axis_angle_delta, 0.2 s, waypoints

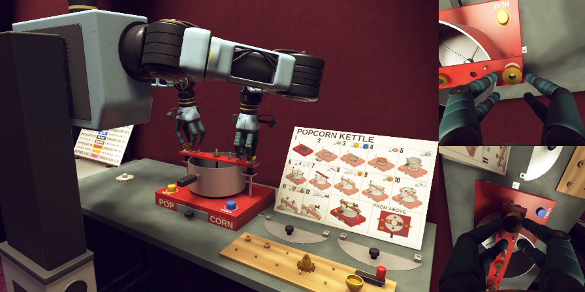R 461 -181 1020, -1 8 -100, -97 -25 -1, 25, tips 19 -19 131, 19 22 131, -19 16 129, -19 -14 129. L 484 68 1025, 8 -1 -100, 15 99 0, 40, tips 19 28 131, 19 -28 131, -19 -28 131, -19 28 131. Base. Camera -400 -687 1301, 79 56 -25, 57 -82 -1

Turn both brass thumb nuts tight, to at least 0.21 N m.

right position: 0.0 0.0 0.0; gripper: 1.0; thumb: 0.0 0.8 -0.3; index: 0.0 -1.4 -0.5; middle: 0.0 -0.6 -0.2; ring: 0.0 0.6 -0.2
left position: 0.0 0.0 -0.5; rotation: -0.48 -0.87 0.15 0.1; gripper: 4.0; thumb: 0.0 0.0 0.0; index: 0.0 -0.1 0.0; middle: 0.0 -0.1 0.0; ring: 0.0 0.1 0.0
